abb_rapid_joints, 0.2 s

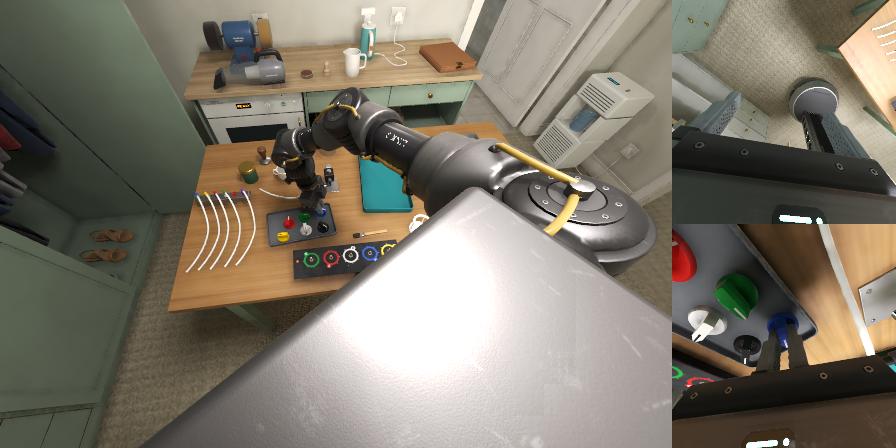R joints 76 17 -125 52 -65 12 -88, 550 -325 29, -20 -16 -97, 62 -79 1, 11. L joints -29 134 21 112 -60 29 140, 448 447 411, 0 0 -100, 0 -100 0, 110. Torso joints 884. Base. Head -38 57. Camera 105 -43 746, 42 -34 -84, -62 -78 0
T_ROB_R: MoveAbsJ [76.2,16.7,-125.5,51.7,-65.4,12.4,-87.6], vmax, fine, tool0;
T_ROB_R: g_MoveTo 10.9;
T_ROB_L: MoveAbsJ [-28.8,134.3,21.4,112.4,-60.1,28.8,139.8], vmax, fine, tool0;
T_ROB_L: g_MoveTo 110.0;
Set_torso [883.9];
Set_base [0.0,0.0,0.0];
Set_head [-38.4,57.4];

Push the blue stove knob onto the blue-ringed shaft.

T_ROB_R: MoveAbsJ [79.5,19.0,-124.0,57.5,-67.8,11.3,-85.8], vmax, fine, tool0;
T_ROB_R: g_MoveTo 0.0;
T_ROB_L: MoveAbsJ [-28.7,134.2,21.4,112.5,-60.1,28.7,139.9], vmax, fine, tool0;
Set_head [-38.3,57.3];
